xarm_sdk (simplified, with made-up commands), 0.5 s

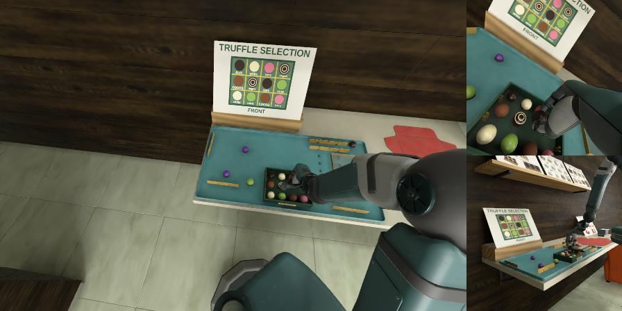R 357 362 83, -8 11 -99, 79 61 0, 12, tips 15 28 124, 16 66 125, 7 44 65. Base. Head 55 58. Camera -20 229 797, 30 43 -85, 82 -57 0
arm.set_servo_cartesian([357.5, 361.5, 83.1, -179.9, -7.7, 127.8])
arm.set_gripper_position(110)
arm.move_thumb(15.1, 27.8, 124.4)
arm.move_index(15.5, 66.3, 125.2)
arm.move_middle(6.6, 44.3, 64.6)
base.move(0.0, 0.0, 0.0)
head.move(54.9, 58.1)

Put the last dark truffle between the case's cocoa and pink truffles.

arm.set_servo_cartesian([372.6, 351.1, 79.6, -180.1, -7.2, 126.2])
arm.set_gripper_position(0)
arm.move_thumb(16.0, 34.0, 122.3)
arm.move_index(16.1, 60.2, 124.4)
arm.move_middle(6.6, 44.4, 64.7)
head.move(54.8, 58.1)
